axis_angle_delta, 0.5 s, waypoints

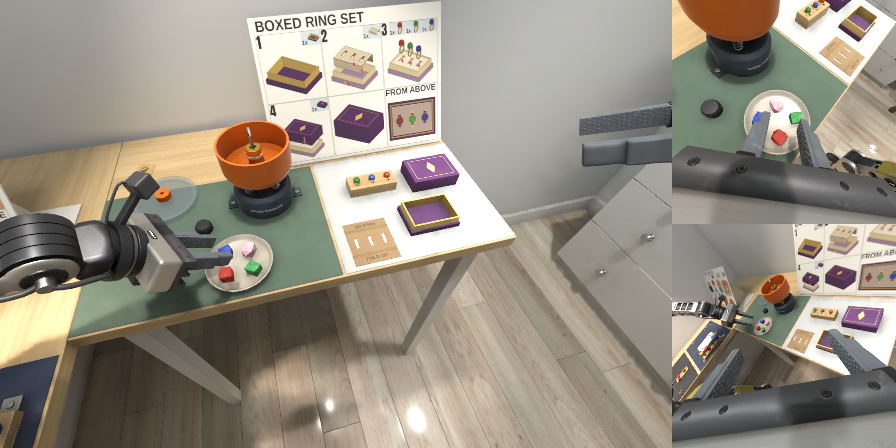R 388 -266 292, 38 80 -46, 80 -54 -28, 110. L 384 194 82, 50 -48 -72, -70 -72 0, 36. Base. Camera 115 1 485, 62 1 -78, 1 -100 0

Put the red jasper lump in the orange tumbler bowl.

right position: 0.0 0.0 0.0
left position: -0.6 0.1 -6.2; rotation: -0.66 -0.63 0.40 4.6
base: 0.0 0.0 0.0
